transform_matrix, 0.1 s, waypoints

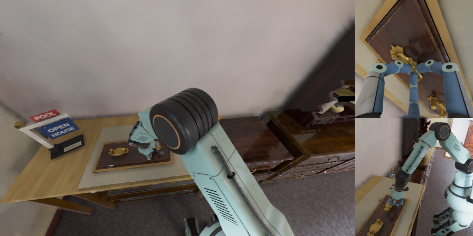R 435 328 53, 28 -5 -96, -45 87 -17, 9, tips 0 -13 132, 13 7 132, -9 5 132. Base. Camera 53 202 724, 69 -7 -72, -10 -99 0
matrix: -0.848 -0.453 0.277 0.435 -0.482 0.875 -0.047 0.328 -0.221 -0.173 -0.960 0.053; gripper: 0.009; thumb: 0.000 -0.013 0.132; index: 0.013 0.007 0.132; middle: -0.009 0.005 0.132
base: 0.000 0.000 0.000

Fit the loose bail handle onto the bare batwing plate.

matrix: -0.843 -0.460 0.278 0.435 -0.490 0.871 -0.044 0.328 -0.222 -0.173 -0.960 0.050; gripper: 0.000; thumb: 0.000 -0.009 0.129; index: 0.007 0.000 0.127; middle: -0.005 0.006 0.130
